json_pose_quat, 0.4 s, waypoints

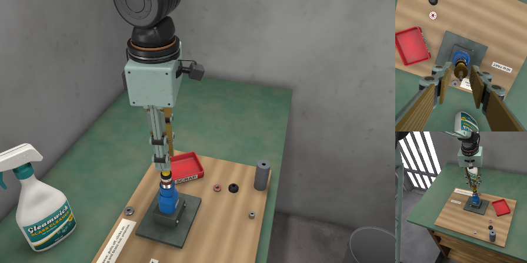R 795 -18 250, 0 0 -100, -23 97 0, 36. Camera 555 454 727, 25 -74 -62, -95 -32 0
{"arm": {"position": [0.795, -0.018, 0.250], "rotation": [0.001, 0.117, -0.993, 0.000], "gripper": 0.036}}

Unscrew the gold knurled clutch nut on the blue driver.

{"arm": {"rotation": [0.002, 0.079, -0.997, 0.000]}}
